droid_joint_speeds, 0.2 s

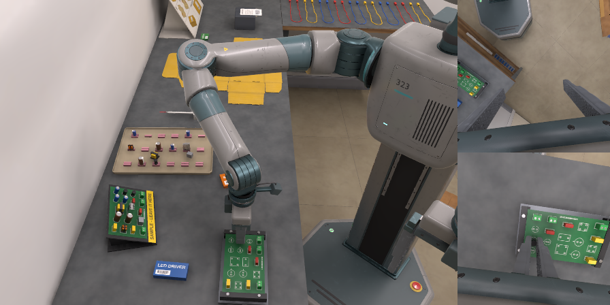R joints 92 43 -114 114 -98 69 -58, 534 -223 46, 0 0 -100, 76 65 0, 12. L joints 115 43 -95 106 111 -97 63, 559 227 362, 0 0 -100, 0 100 0, 128. Torso joints 698. Base. Camera 1044 204 992, -53 -50 -68, -69 73 1

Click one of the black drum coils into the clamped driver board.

[0.00, -0.02, -0.05, -0.01, -0.02, -0.05, 0.01, 1.00, 0.00, 0.00, 0.00, 0.00, 0.00, 0.00, 0.00, 0.00, -0.003, 0.000, 0.000, 0.00]
